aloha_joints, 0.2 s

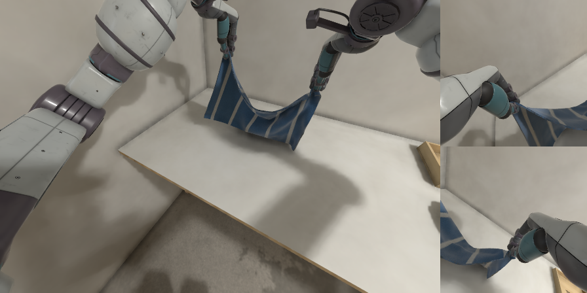R joints 127 52 -75 118 55 -95 75, 748 -201 304, 15 -4 -99, 96 -25 16, 0, tips 19 56 151, 31 64 155, 6 62 151. L joints 110 32 -46 94 57 -82 24, 882 96 351, 20 -9 -98, -89 39 -22, 0, tips 20 -46 153, 31 -62 155, 8 -61 154. Torso joints 348. Base. Head 10 45. Camera 241 14 500, 70 12 -71, 17 -98 0
[1.920, 0.566, -0.807, 1.634, 0.988, -1.425, 0.415, 0.00, 0.020, -0.046, 0.153, 0.031, -0.062, 0.155, 0.008, -0.061, 0.154, 2.218, 0.904, -1.305, 2.066, 0.968, -1.663, 1.301, 0.00, 0.019, 0.056, 0.151, 0.031, 0.064, 0.155, 0.006, 0.062, 0.151, 0.348, 0.000, 0.000, 0.000, 0.173, 0.787]

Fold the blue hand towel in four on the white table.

[1.914, 0.558, -0.818, 1.665, 0.974, -1.449, 0.458, 0.00, 0.026, -0.083, 0.137, 0.028, -0.038, 0.143, 0.007, -0.051, 0.149, 2.220, 0.964, -1.289, 2.092, 0.989, -1.672, 1.289, 0.00, 0.025, 0.085, 0.137, 0.028, 0.040, 0.143, 0.006, 0.056, 0.148, 0.354, 0.000, 0.000, 0.000, 0.173, 0.787]
